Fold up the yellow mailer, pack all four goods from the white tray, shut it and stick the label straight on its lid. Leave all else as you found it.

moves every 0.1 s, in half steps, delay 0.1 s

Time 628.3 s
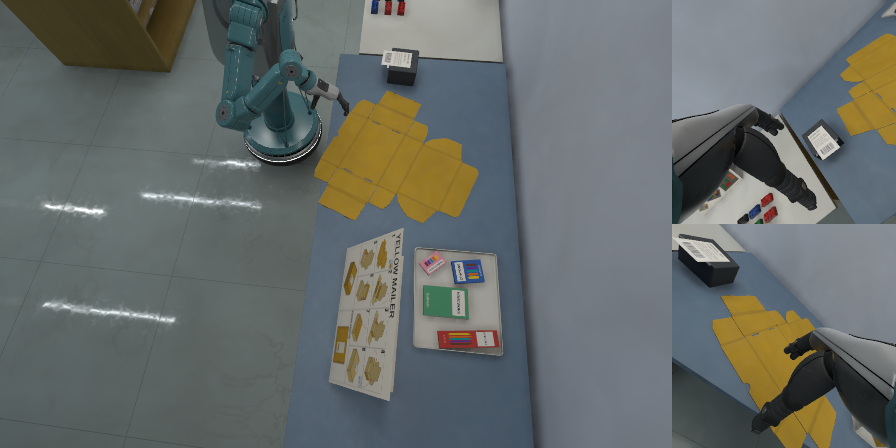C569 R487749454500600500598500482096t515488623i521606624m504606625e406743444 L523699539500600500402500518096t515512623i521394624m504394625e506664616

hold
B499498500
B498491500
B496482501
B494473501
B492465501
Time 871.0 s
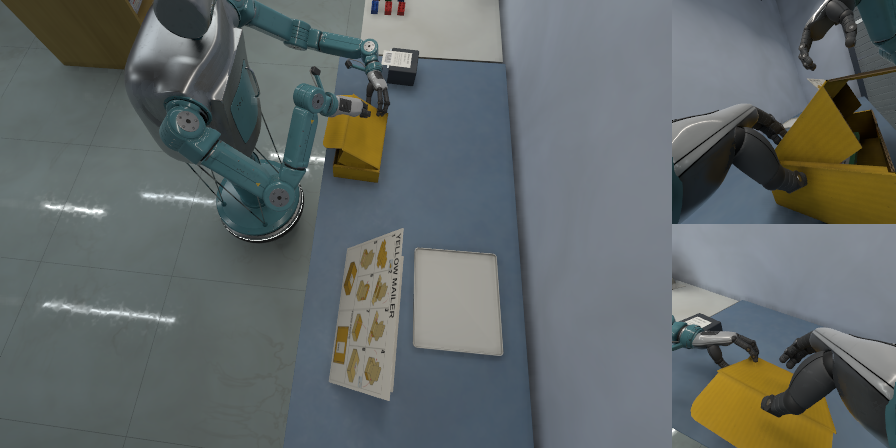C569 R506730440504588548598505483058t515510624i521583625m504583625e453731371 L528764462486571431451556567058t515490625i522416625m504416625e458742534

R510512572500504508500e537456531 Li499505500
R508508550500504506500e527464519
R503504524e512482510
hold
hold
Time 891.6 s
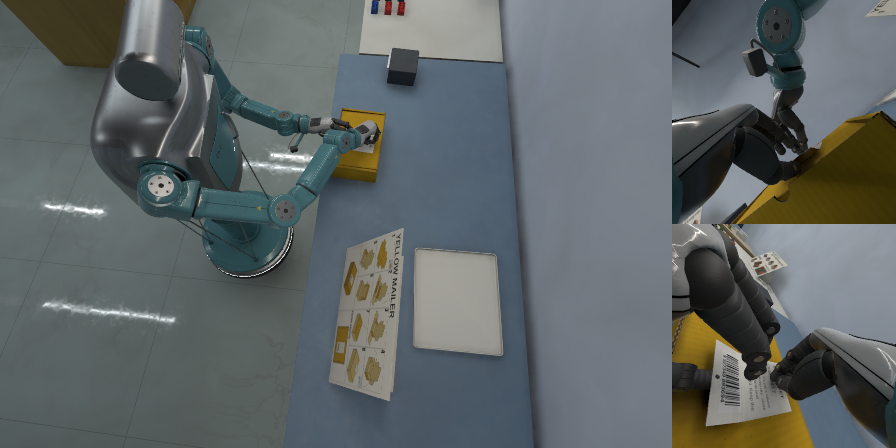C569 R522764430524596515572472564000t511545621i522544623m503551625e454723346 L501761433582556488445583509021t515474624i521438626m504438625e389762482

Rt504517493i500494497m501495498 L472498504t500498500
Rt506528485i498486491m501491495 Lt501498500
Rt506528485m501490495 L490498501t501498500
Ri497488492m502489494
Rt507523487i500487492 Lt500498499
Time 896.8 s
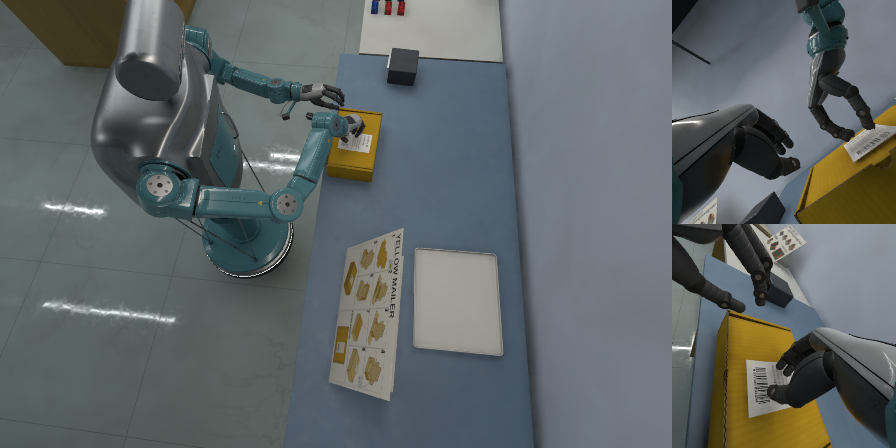C569 R504761434501600505578495563026t515526624i521567625m504567625e456719348 L496751463582556487445583509016t516469625i521438626m504438625e381750509

R490518505 L526494576
R496520502 L526494576
R500520500 L523496568
R500518500 L518496553
R500520498 L512498531
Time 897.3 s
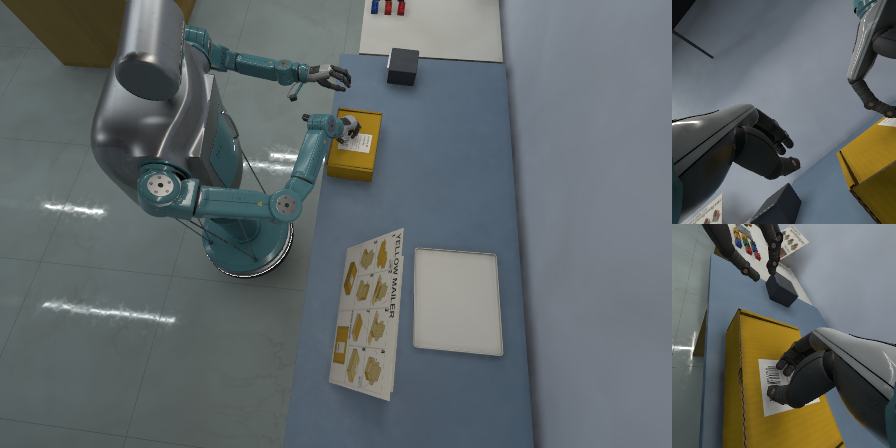C569 R502764435502600506578495563026t515526624i521567625m504567625e455721349 L503750482582556487445583509016t516469625i521438626m504438625e382745515

R500520498
Rt501500501
hold
L502502500
Rt502500501
hold
Rt502499501
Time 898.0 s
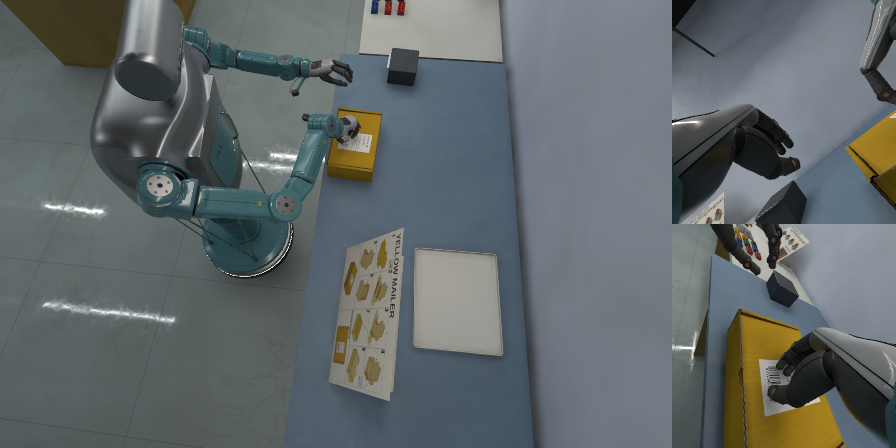C569 R502764435501600505578496563025t514527624i521567625m504567625e455721349 L503749484582556487445583509016t516469625i521438626m504438625e383745516

hold
Rt503499501 L504502500
hold
hold
L502502502
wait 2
R500496498t503493500i500505500m500505500 Lt499504500i500495500m500495500
R498470494t504485500i500511501m500511500 Lt499510500i500489500m500489500
R488444475502500494500t502484499i500511500m500511500 Lt500515500i500485500m500485500
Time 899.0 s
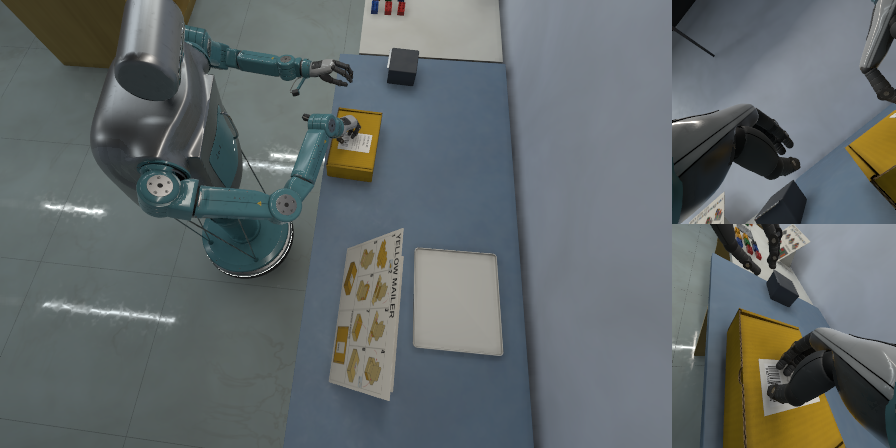C569 R502763434501600505578497563031t517524625i521570625m504570625e456720348 L504750485582556487445583509021t515471625i521435626m504435625e383745516

R472438450503500490500t499493499i500507500 Lt500513500i500488500m500488500
R463444427505500488500t497499500e497490410 Li500493500m500493500
R458452415505500488500
R453456408505500486500
R451456408505500486500
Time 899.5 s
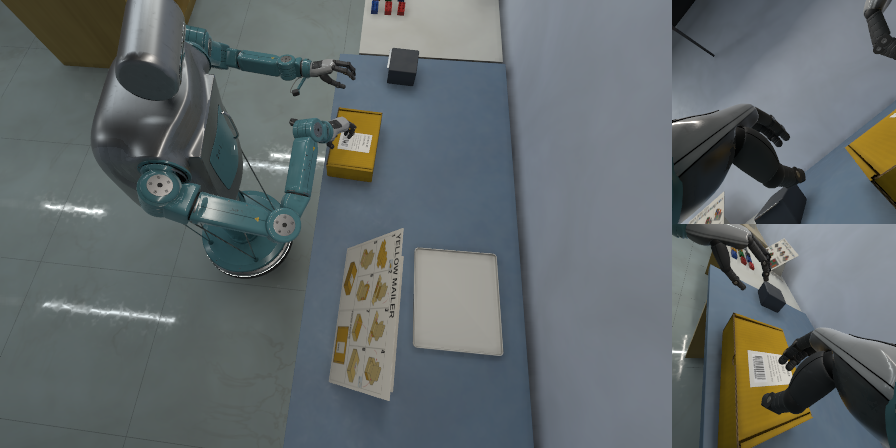C569 R495750421509599508577488563051t515513625i521579625m504579625e455718331 L504750485582556487445583509049t515485625i521421626m504421625e383745516

R452456410503498486500t500501500
R454460412503498488500
R459466425503500490500
R468474442503500492500
R482484467
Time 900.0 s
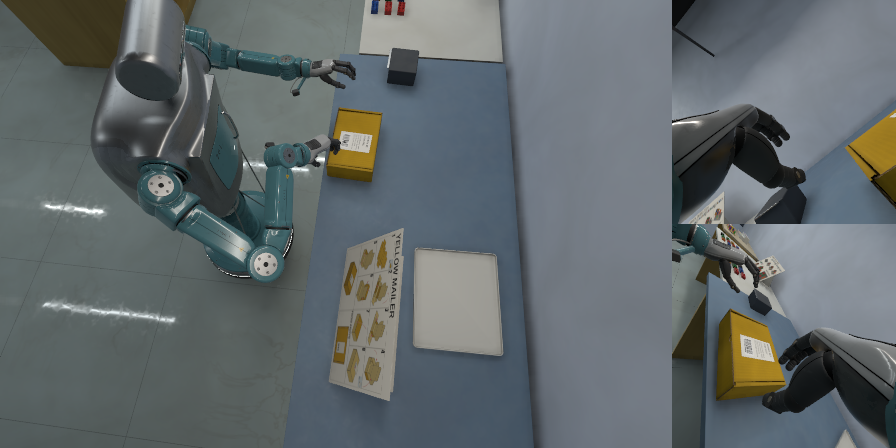C569 R482738397523597513574474562050t515514625i521579625m504579625e444717304 L504750485582556487445583509049t515486625i521421626m504421625e383745516

Re495488486
hold
hold
hold
hold
hold
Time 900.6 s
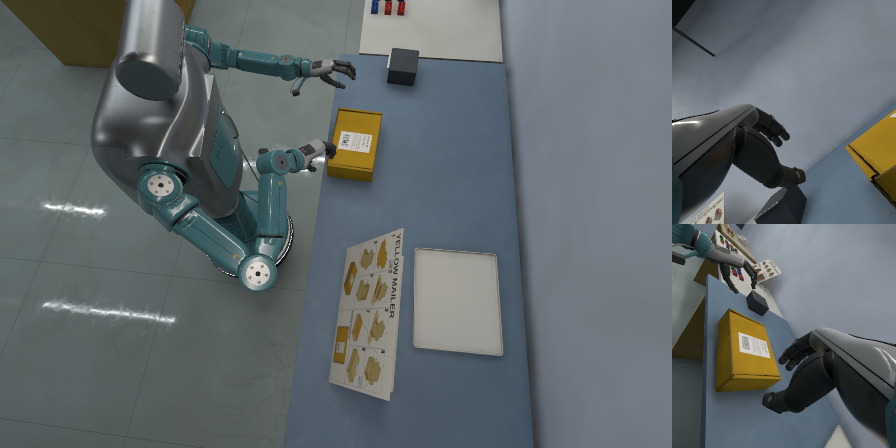C569 R481737394523596513574474562050t515514625i521579625m504579625e443715302 L504750485582556487445583509049t515486625i521421626m504421625e383745516

L498500500
hold
hold
hold
hold
hold
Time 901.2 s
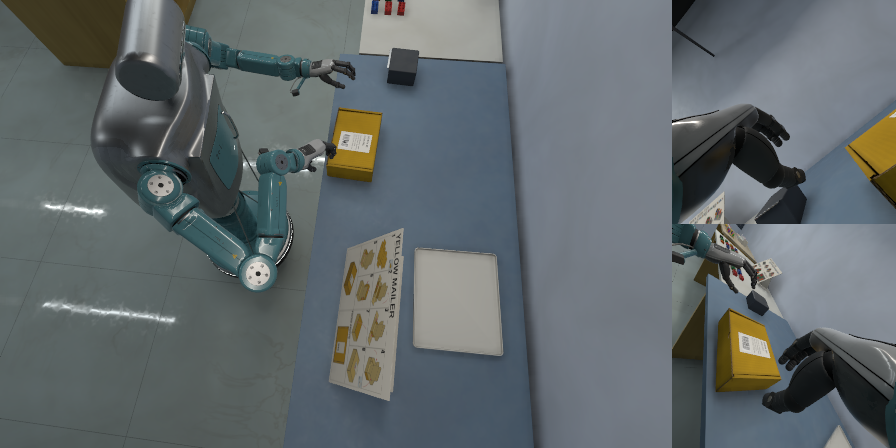C569 R481737394523596513574474562050t515514625i521579625m504579625e443715302 L504750485582556487445583509049t515486625i521421626m504421625e383745516

hold
hold
hold
hold
hold
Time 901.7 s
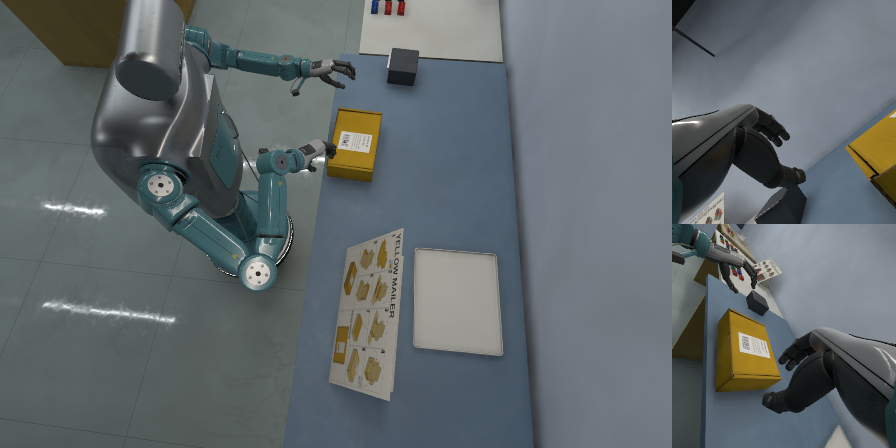C569 R481737394523596513574474562050t515514625i521579625m504579625e443715302 L504750485582556487445583509049t515486625i521421626m504421625e383745516

done
